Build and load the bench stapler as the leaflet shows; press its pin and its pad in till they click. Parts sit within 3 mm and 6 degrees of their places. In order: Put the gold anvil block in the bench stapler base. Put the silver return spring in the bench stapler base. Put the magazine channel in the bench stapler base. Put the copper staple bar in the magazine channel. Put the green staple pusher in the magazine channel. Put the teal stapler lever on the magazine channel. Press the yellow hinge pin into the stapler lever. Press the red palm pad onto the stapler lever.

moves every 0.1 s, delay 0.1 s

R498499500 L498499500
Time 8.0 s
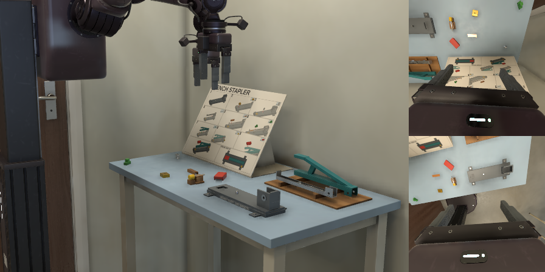C512 R506544636500600500547500412110e473454571 L501559716500600500452500588110e437475751

B500498499
B502492497
B504485494
B505477492
B506470489
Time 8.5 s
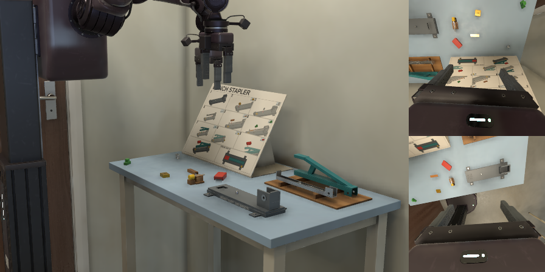C512 R509544630500600500546500411110e475454564 L506558710500600500454500589110e443475745

B508463486
B510458484
B510453483
B511449481
B511446480
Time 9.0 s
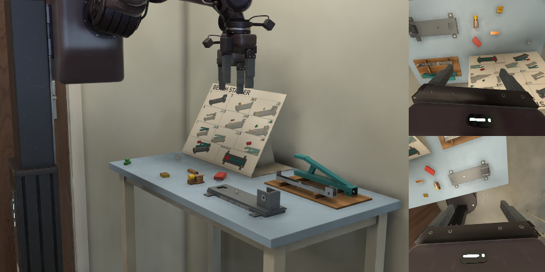C512 R523544603500600500540500408110e485454540 L525559683500600500460500591110e464475722

B512445479
B512444479
B512443479
B511444480
R498499501 B511447480
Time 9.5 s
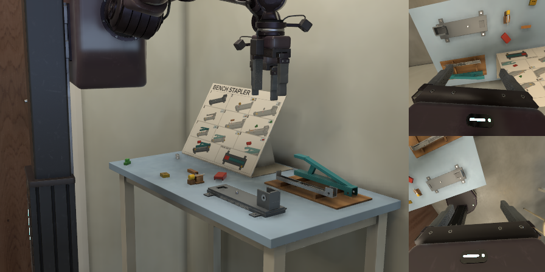C512 R539544567500600500533500406110e496454508 L547559646500600500467500594110e490475691

B511450481
B510454483
B509459485
B508465487
B506472489
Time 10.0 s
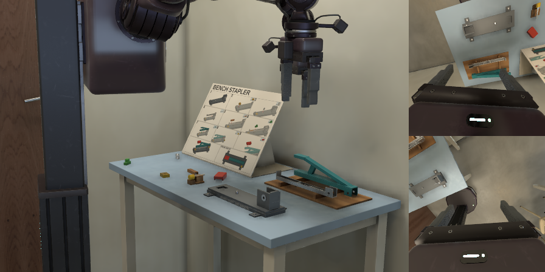C512 R549545538500600500527500404110e502454482 L562559617500600500473500596110e508475666

B505479492
B503486495
B502493497
hold
hold
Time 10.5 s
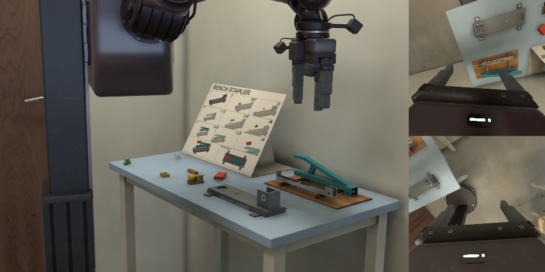C512 R551544530500600500525500403110e504454475 L566558608500600500475500597110e512475659

L499500501
hold
hold
hold
hold
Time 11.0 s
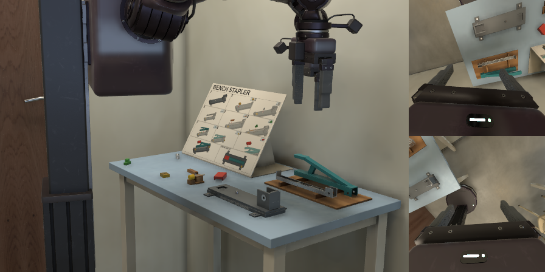C512 R551544530500600500525500403110e504454475 L566559608500600500475500597110e513475658

hold
hold
R498502501e502503502 L498503501e501504497
R499510500e502510502 L498510500e501511497
R499518500e502517502 L499517500e501519497
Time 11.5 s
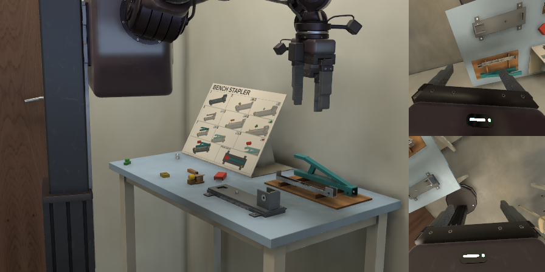C512 R551547530500600500525500403110e504456475 L566561609500600500475500597110e513477658

R499522500e503521502 L499522501e502524498
R499524501e504522501 L498525501e502525499
R498522501e503521502 L498523501e502523498
R498517501e501519502 L498517501e501520498
R498509501e500514502 L498509501e500514497
